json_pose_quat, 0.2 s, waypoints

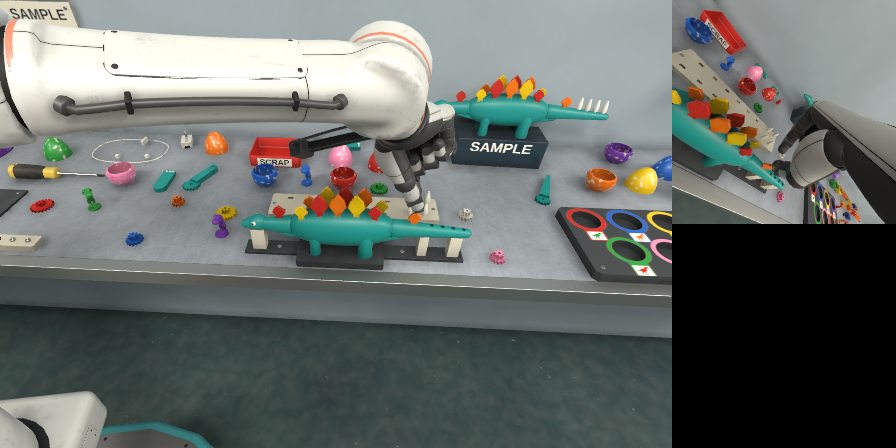R 315 -657 122, 0 -36 -93, 97 -23 9, 5, tips 21 48 176, 22 86 178, 9 62 97, -14 60 85, -31 56 78. Base. Camera -174 -465 491, 75 -10 -65, -12 -99 1
{"arm": {"position": [0.315, -0.657, 0.122], "rotation": [0.147, 0.775, 0.605, -0.114], "gripper": 0.005, "thumb": [0.021, 0.048, 0.176], "index": [0.022, 0.086, 0.178], "middle": [0.009, 0.062, 0.097], "ring": [-0.014, 0.060, 0.085], "little": [-0.031, 0.056, 0.078]}, "base": [0.000, 0.000, 0.000]}

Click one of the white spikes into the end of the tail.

{"arm": {"position": [0.359, -0.668, 0.115], "rotation": [0.171, 0.770, 0.598, -0.145], "thumb": [0.021, 0.047, 0.176], "middle": [0.009, 0.062, 0.104], "ring": [-0.014, 0.059, 0.089], "little": [-0.030, 0.056, 0.079]}}
